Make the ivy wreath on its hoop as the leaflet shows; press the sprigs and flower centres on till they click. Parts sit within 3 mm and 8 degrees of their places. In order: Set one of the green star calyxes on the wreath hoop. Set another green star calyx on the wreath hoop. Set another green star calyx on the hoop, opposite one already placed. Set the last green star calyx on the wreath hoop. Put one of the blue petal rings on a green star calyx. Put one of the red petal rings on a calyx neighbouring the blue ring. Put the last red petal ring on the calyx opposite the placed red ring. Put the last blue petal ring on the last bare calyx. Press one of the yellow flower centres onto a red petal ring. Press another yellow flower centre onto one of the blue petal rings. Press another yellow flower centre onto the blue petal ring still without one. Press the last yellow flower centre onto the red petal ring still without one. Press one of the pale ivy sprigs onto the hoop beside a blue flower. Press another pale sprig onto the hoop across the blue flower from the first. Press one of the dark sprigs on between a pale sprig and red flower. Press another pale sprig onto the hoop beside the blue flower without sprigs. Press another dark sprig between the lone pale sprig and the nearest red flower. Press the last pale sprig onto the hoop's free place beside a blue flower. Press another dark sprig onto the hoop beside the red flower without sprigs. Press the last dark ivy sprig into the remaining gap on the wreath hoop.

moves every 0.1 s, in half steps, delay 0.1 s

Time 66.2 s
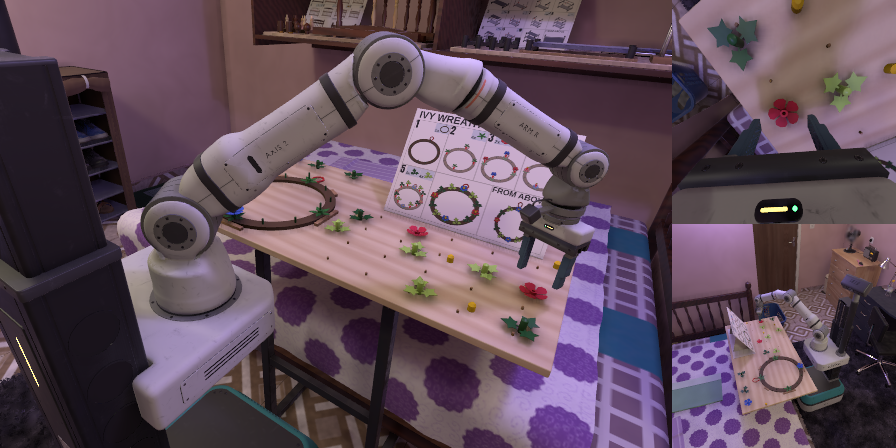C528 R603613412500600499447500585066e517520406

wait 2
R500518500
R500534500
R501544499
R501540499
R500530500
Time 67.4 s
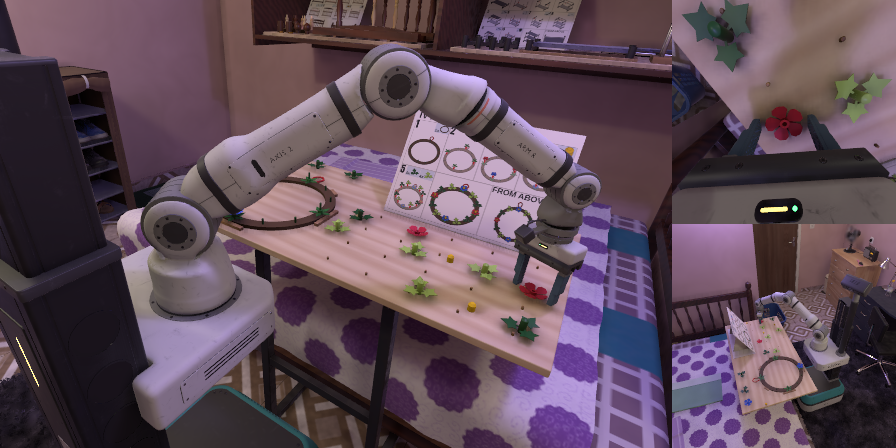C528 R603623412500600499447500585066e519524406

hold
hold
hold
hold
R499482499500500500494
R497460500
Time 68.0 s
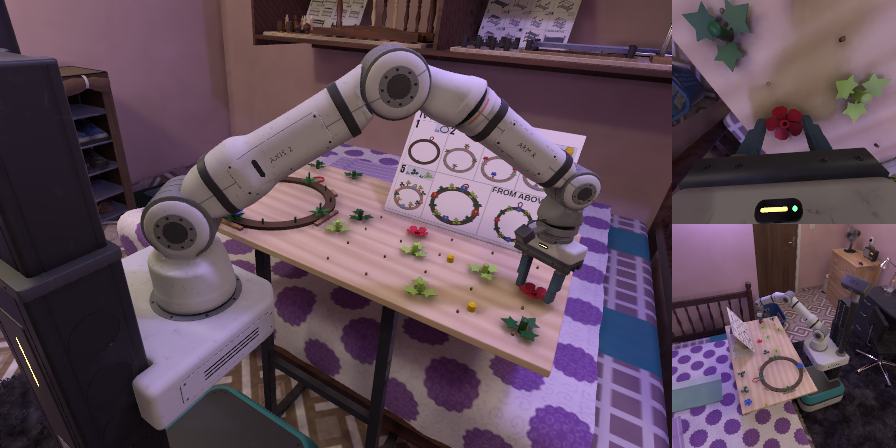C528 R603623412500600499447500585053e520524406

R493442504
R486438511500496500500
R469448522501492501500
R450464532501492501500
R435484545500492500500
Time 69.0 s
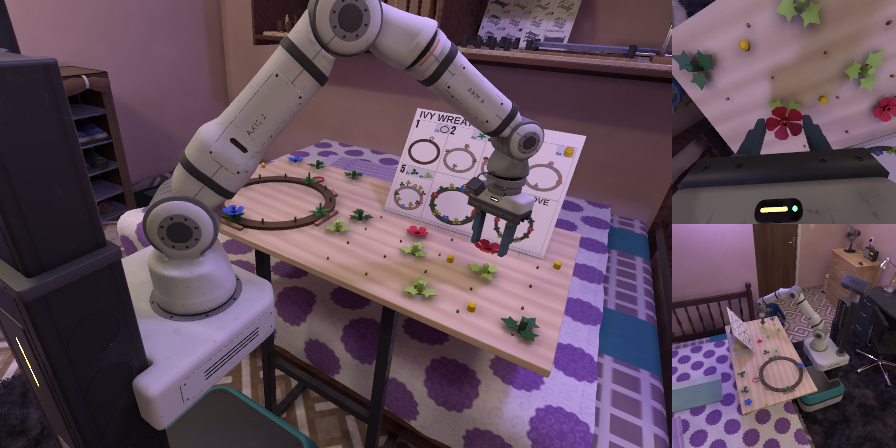C528 R579606429501600500438501578052e499503412

R412502561501490501500
R412502561500492503500
R413502560499492501500
R413502560500490500500
R412502561501490501500
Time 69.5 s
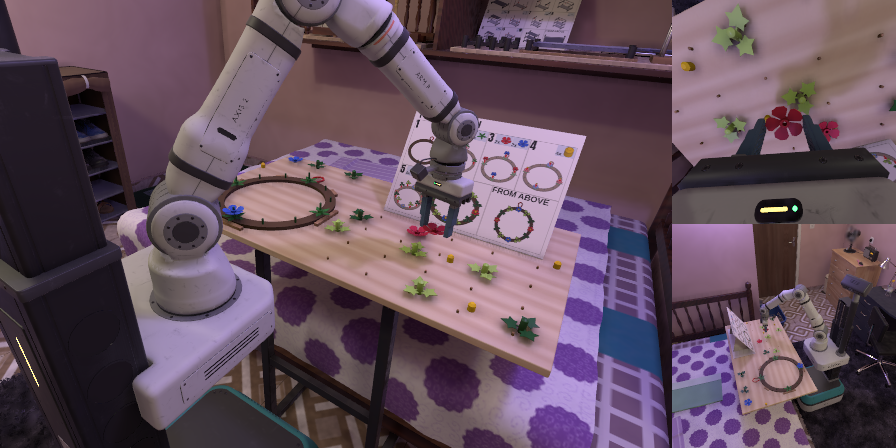C528 R555606445500600499432501573052e484495418

R413502560501492501500
R413504560501492501500
R412502561501490501500
R412502561501490501500
R412502561500492500500
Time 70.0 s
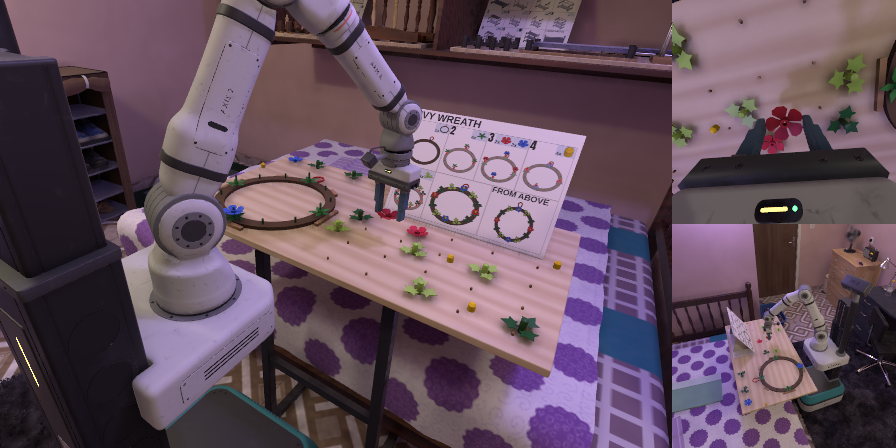C528 R531606462500600500425500566052e471489422

R413502560500492500500
R413502560501490501500
R415502559501490501500
R417502559501492501500
R427504552501492501500
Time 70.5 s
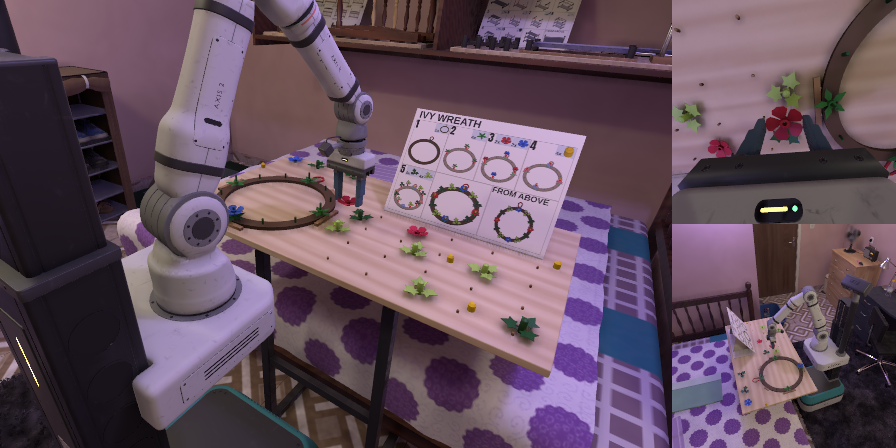C528 R507606478501600500420501560052e460487426

R439508543501490501500
R456510532501492501500
R472510522501494501500
R486510511
R493508504500498500500
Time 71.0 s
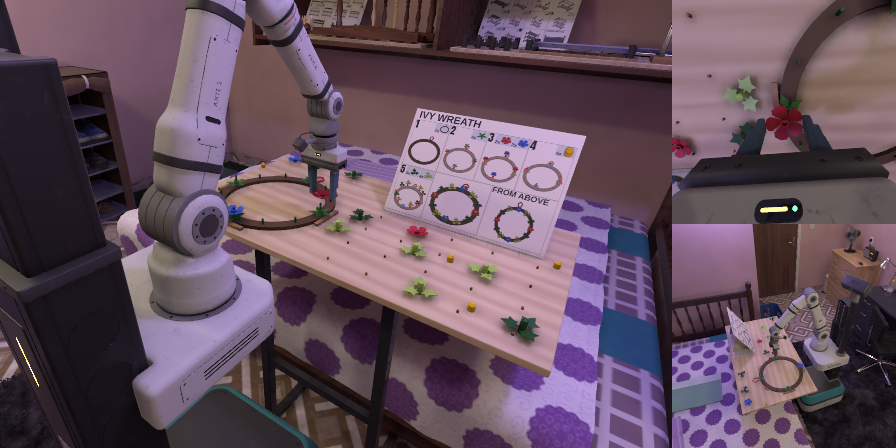C528 R492608489500600500416500554052e456487430

hold
R500504500
hold
hold
hold
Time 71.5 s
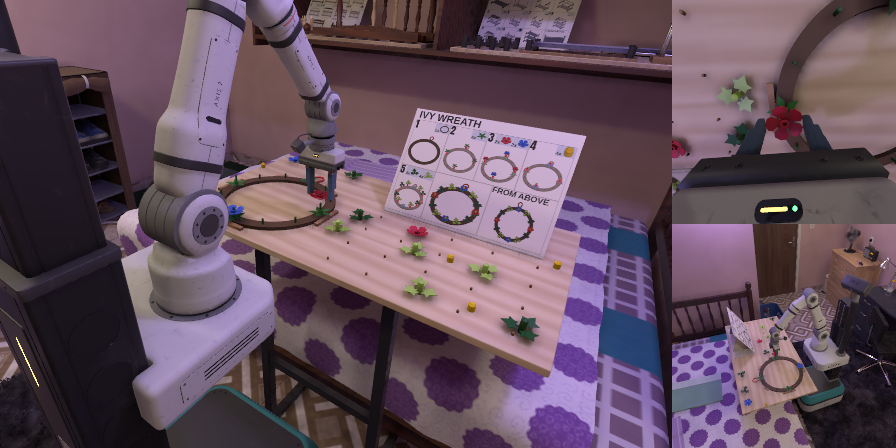C528 R491608489500600500415500553052e456488430

R500508500
R501516501
R501520501
R500520500
R500522500
R500526500
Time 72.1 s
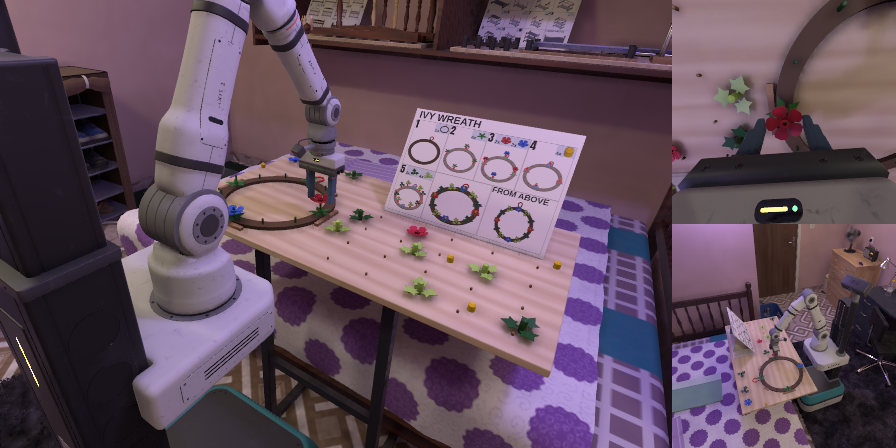C528 R492612489500600500415500553052e457489432

R500526500
R500518500
R500510500
hold
hold
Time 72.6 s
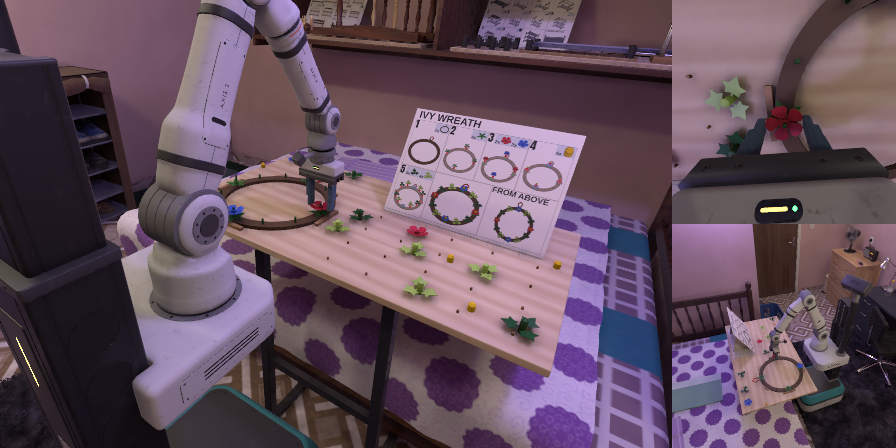C528 R492617489500600500415500553052e459490435

R499502499500500500512
hold
R500502500
hold
R500500500
R500480500
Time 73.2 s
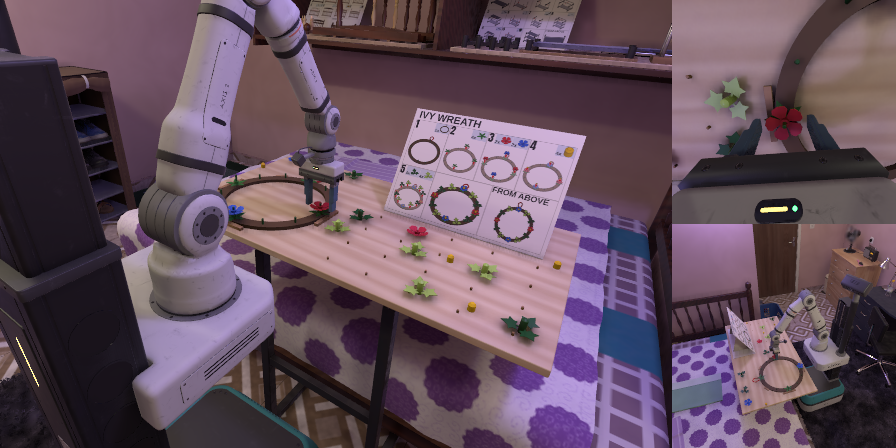C528 R491617489500600500415500553064e459490435

R501460499
R507456496
R516464496
R534480492
R551496483
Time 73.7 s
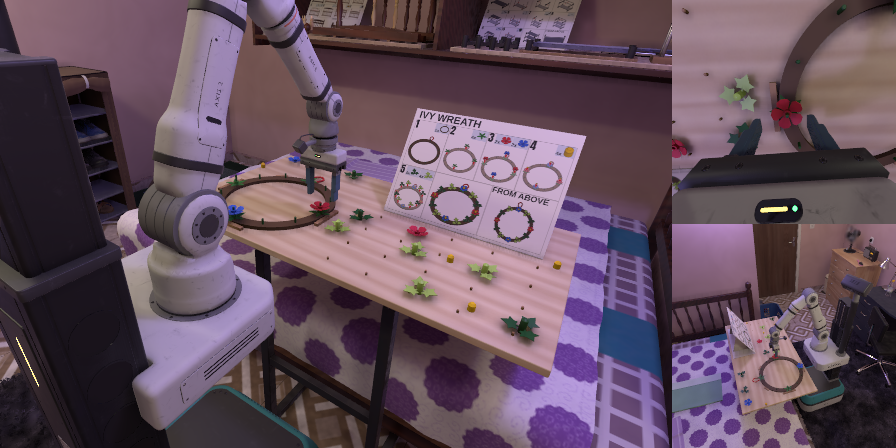C528 R493608489500600501415500553064e456487430

R571504478499502501500
R582504475
R589504471
R594504470
R596504470500502497500
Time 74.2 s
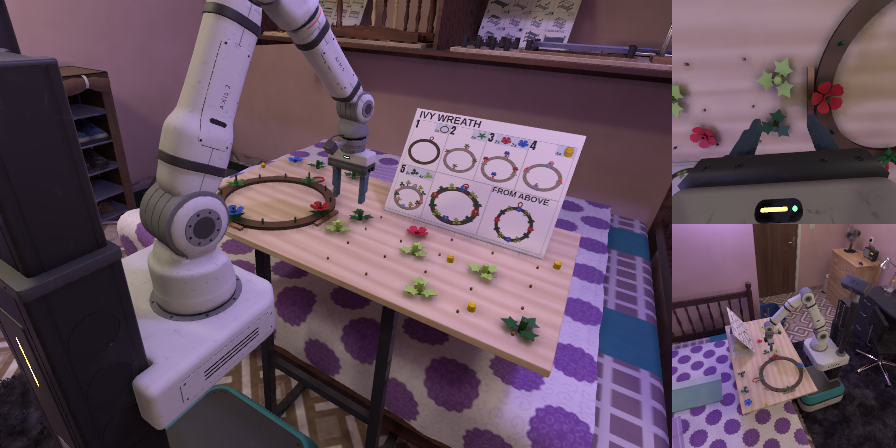C528 R512607483499600500416499554064e465490430

R595504471
R595504471
R595504471
R588504472500502500500
R578506474
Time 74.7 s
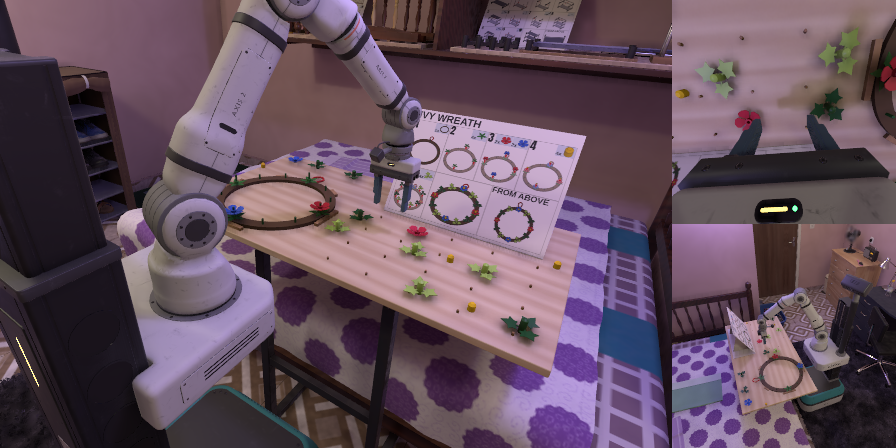C528 R539608475500600500416500554064e478495430

R561514479499502499500
R545520486
R527522493
R514520494
R506514497
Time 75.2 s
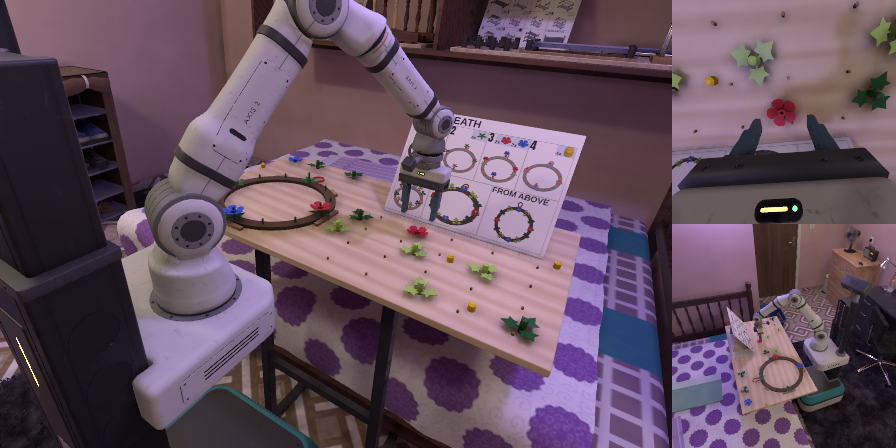C528 R554611470500600500417500556064e488500430

hold
hold
hold
R500518500
R501536501
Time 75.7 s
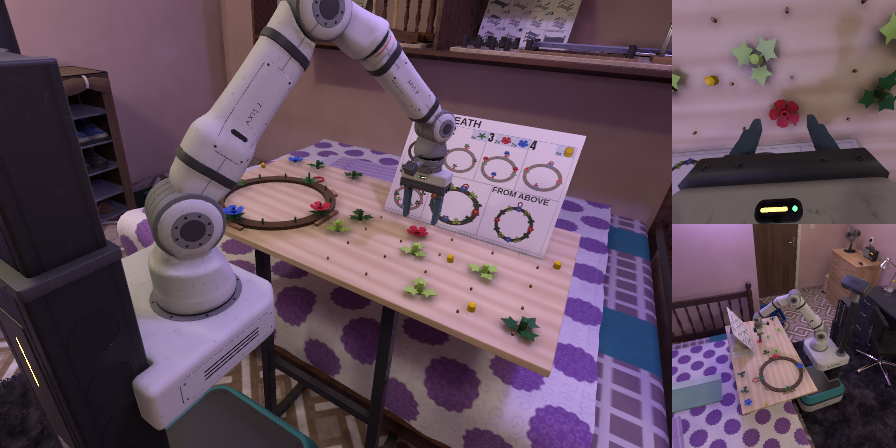C528 R554613470500600500417500556064e489501431

R501544501
R501540501
R500528500
R500518500
hold
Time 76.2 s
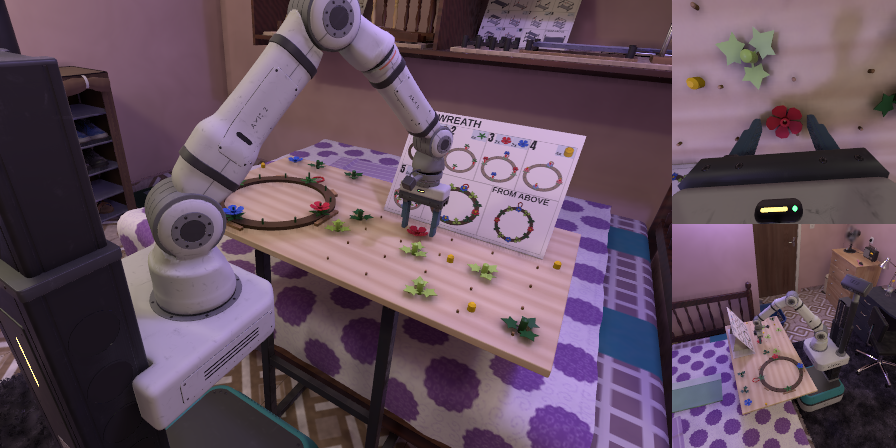C528 R555622470500600500417500556064e493505433

hold
R500502500500500500484
hold
hold
hold
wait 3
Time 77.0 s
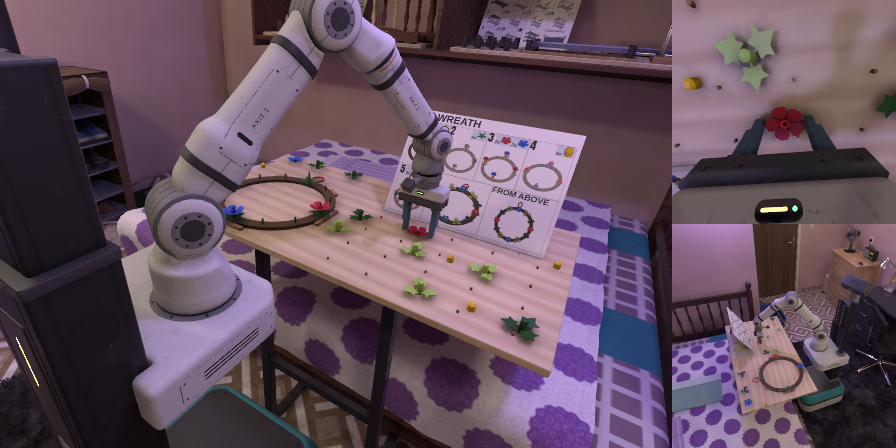C528 R554623470500600500417500556055e493505433

hold
hold
R500502500500500500494
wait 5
R499482499
R497460500
R491442503
R484438507
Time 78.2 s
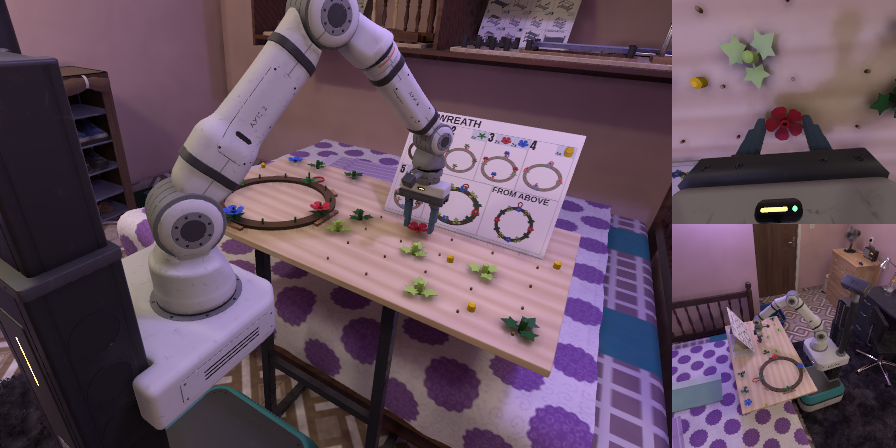C528 R554618470500600500417500556052e491503432

R467448515
R450466524
R432484533
R419496540
R409502544
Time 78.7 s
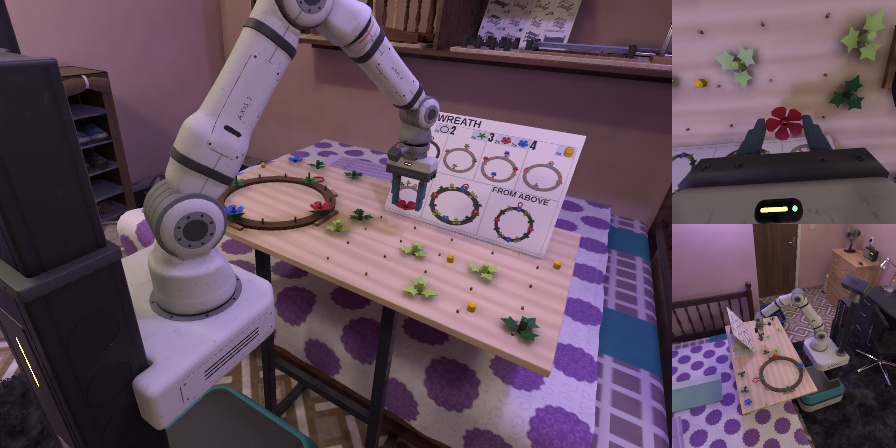C528 R544606475500600500417500556052e480496430

R406504544
R406504544
R408502546501502501500
R406502547
R405502546
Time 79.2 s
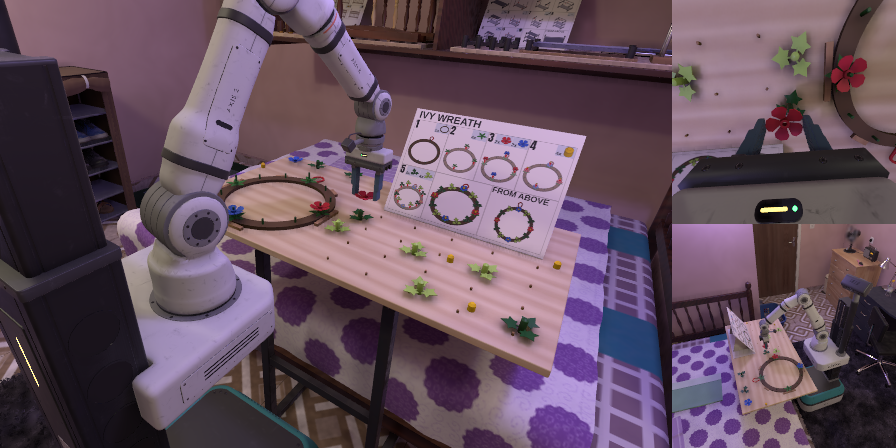C528 R518606487501600500417501556052e468492433

R405502546
R408502546
R408502546
R405504546
R405502546
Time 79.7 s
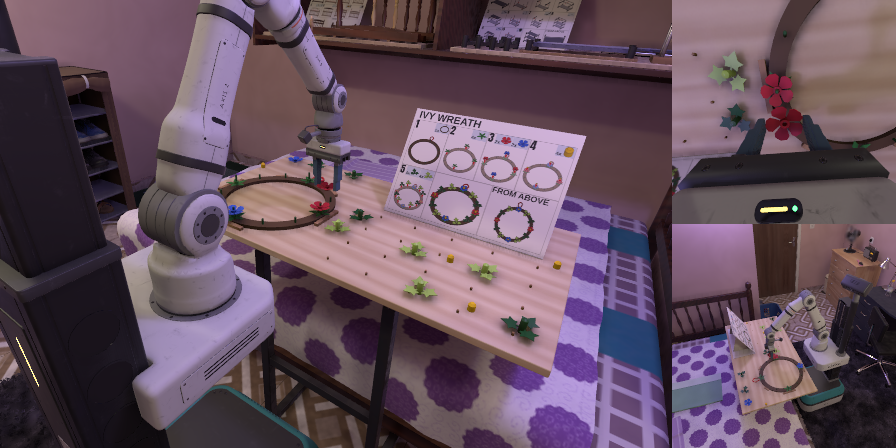C528 R493606500501600500417501556052e457490436

R408502546
R408502546
R406502547
R406502547
R406502547
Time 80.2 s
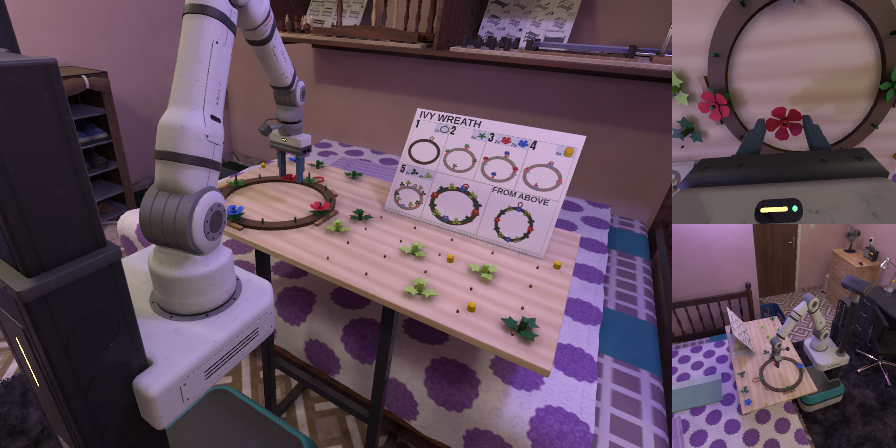C528 R467606512501600500417501556052e448491442

R405502546
R408502546
R409502544
R412504545
R420504539
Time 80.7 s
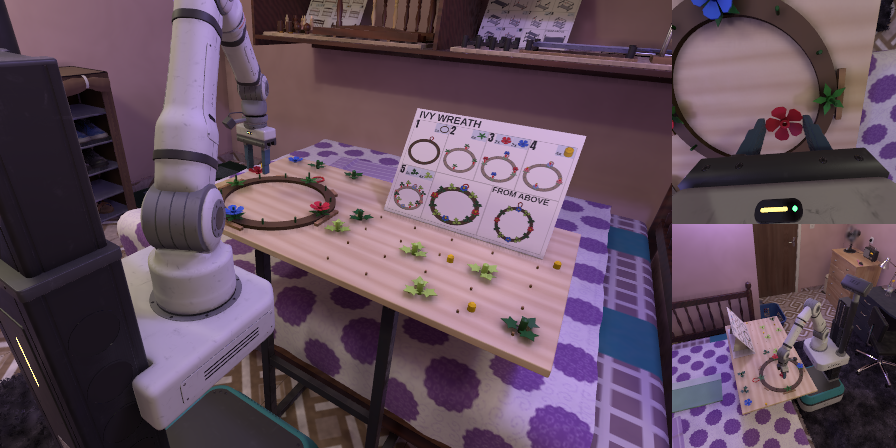C528 R441606525501600500417501556052e439494449

R435508533
R453510524
R469510514
R483510508
R493508504
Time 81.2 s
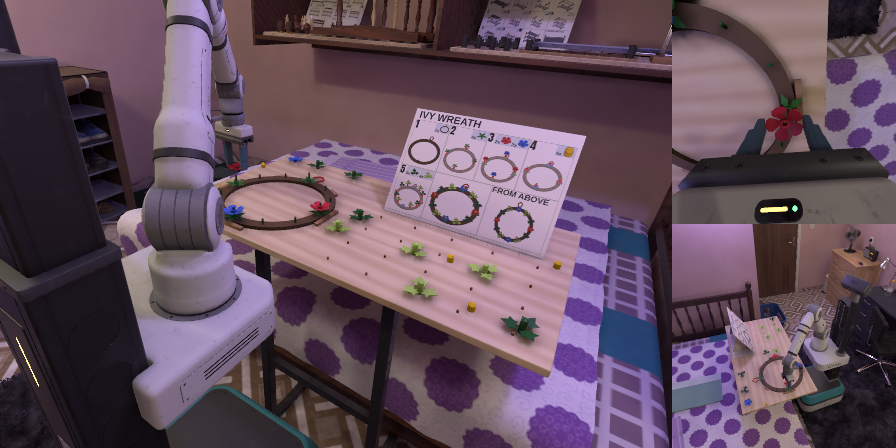C528 R425608532500600500417500556052e432498455

hold
hold
hold
R500504500
hold
hold
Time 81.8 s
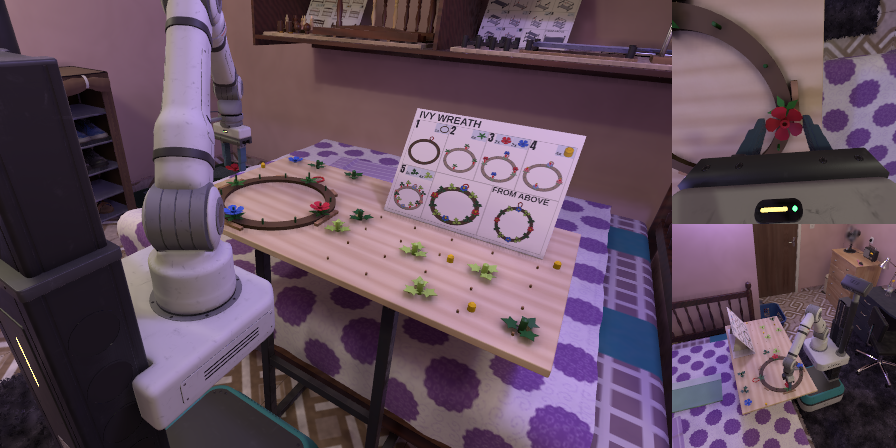C528 R424609533500600500417500556052e432498456

R500510500
R500518500
R500522500
R500522500
R500524500
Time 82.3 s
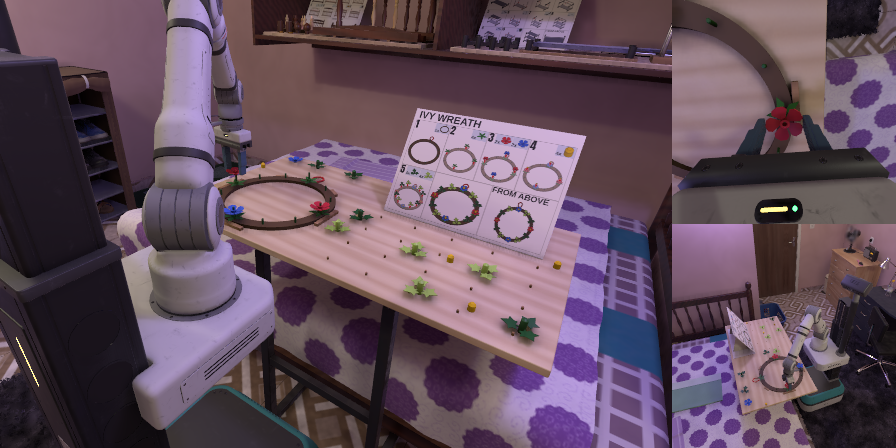C528 R424612533500600500417500556052e432499458

R500526500
R500522500
R500516500
R500512500
hold
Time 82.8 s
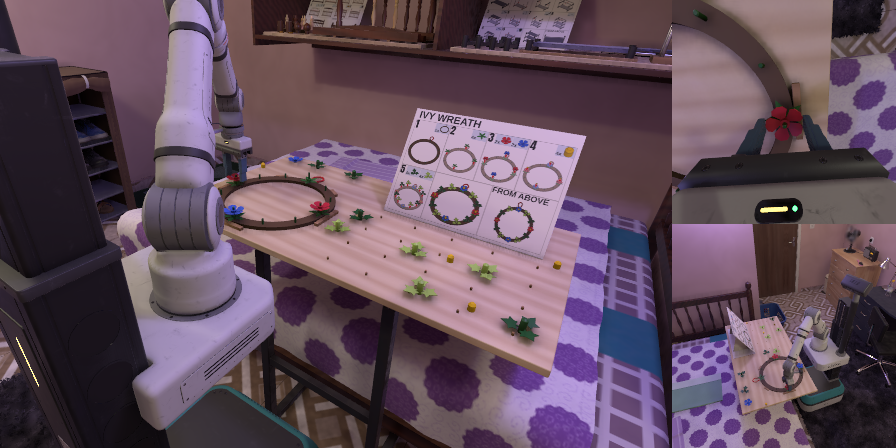C528 R424617533500600500417500556052e432501460

hold
R500504500500500500511
hold
hold
R500502500
R500496500
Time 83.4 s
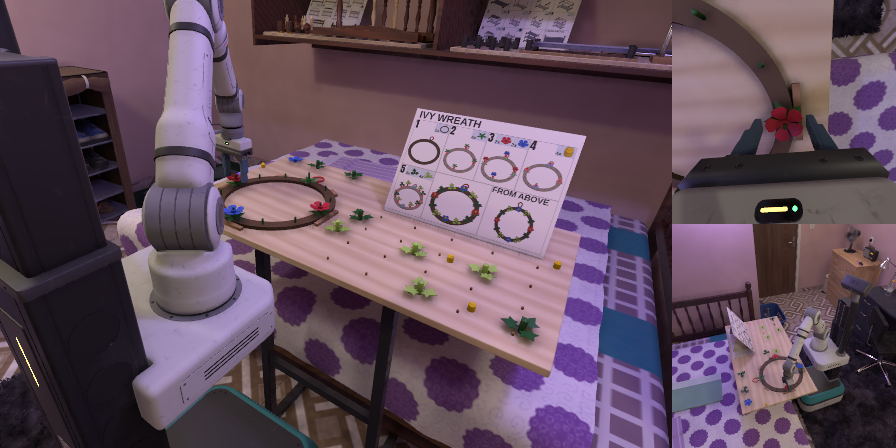C528 R425617533500600500417500556063e432502461

R500478500
R500460500
R504456504501500499500
R511464517503498497503
R521480536504494496500
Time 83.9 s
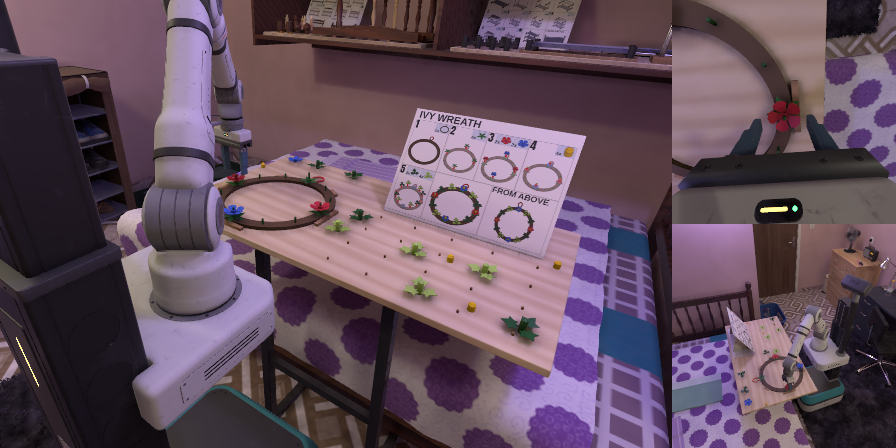C528 R425610534500600501417500556063e432499457

R533494554506492497500
R545504571506494497500
R553504585507494496500
R556502594507492496500
R559502597507492496500
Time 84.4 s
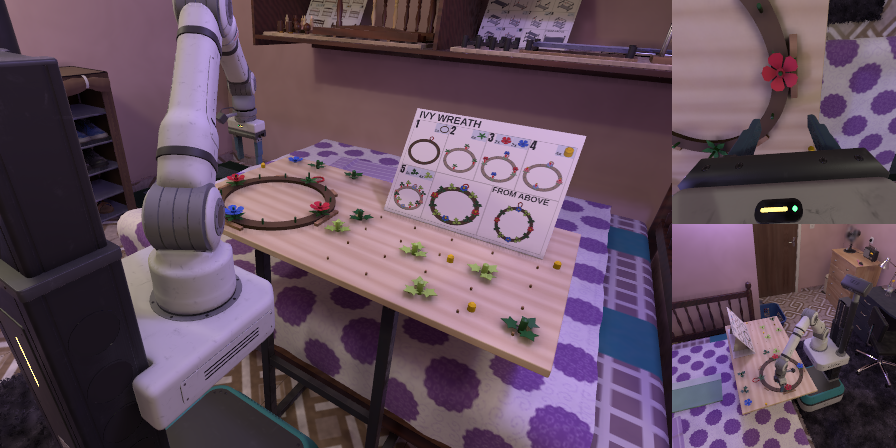C528 R435607550503600505414500551066e435505465

R560502598509494494500
R559502599509494494500
R557502598507492496500
R559504597509492497500
R556502591509494497500
